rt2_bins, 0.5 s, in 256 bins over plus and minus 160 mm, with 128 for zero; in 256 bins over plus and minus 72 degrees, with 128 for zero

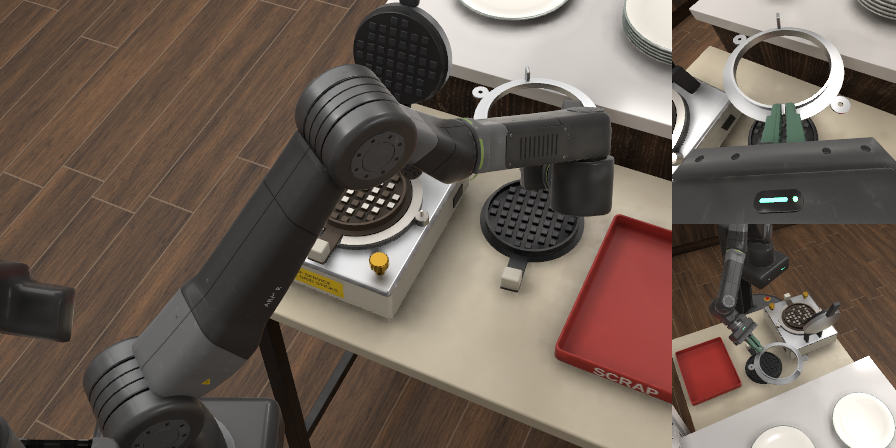R 516 -518 921, 78 9 -62, 11 -99 0, 5. Base. Camera -493 -367 2047, 61 11 -78, 6 -99 -9

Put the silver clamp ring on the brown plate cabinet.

0 215 100 129 129 127 121 255 128 128 128
